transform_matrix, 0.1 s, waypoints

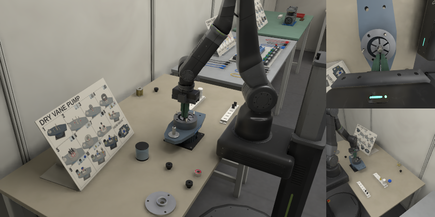R 345 72 142, 0 0 -100, -100 0 0, 3. Base. Camera -133 1116 799, 43 -76 -48, -87 -50 1
matrix: 0.000 -1.000 -0.001 0.345 -1.000 0.000 0.003 0.072 -0.003 0.001 -1.000 0.142; gripper: 0.003
base: 0.000 0.000 0.000

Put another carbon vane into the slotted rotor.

matrix: 0.000 -1.000 0.001 0.345 -1.000 0.000 -0.005 0.071 0.005 -0.001 -1.000 0.132; gripper: 0.000
